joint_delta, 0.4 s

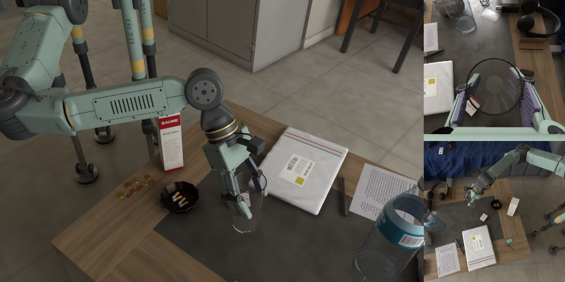R joints 3 78 -83 101 -124 77 47, 655 474 168, 33 40 -86, 77 -64 0, 59. Torso joints 374. Camera 1093 398 719, -74 -1 -67, -2 100 1

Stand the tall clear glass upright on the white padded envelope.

R416507503500536480442490
